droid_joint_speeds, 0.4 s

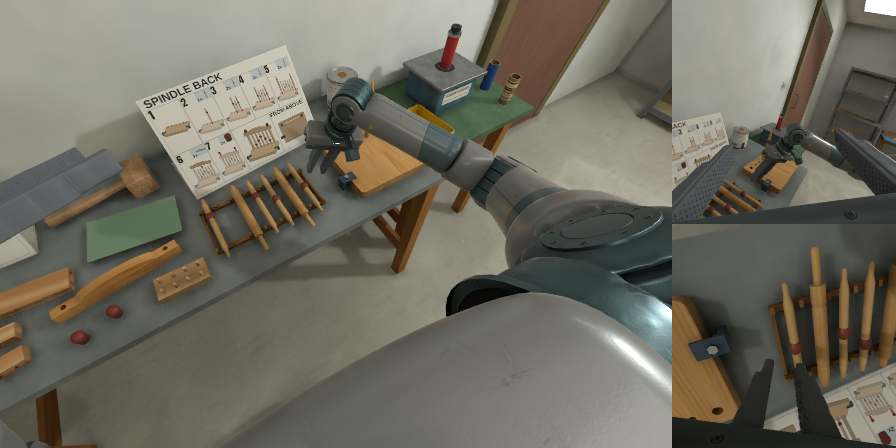R joints 34 43 -33 102 -128 83 55, 656 -315 91, 34 18 -92, 31 90 29, 27. L joints 27 17 3 144 -101 79 21, 478 64 457, 38 -92 -7, -82 -37 44, 128. Torso joints 772. Base. Camera 116 -39 706, 48 -30 -83, -53 -85 0

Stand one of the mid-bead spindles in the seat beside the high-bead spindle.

[0.13, -0.09, -0.36, 0.11, -0.33, 0.17, -0.28, 0.79, 0.00, 0.00, 0.00, 0.00, 0.00, 0.00, 0.00, 0.00, 0.000, 0.000, 0.000, 0.000]
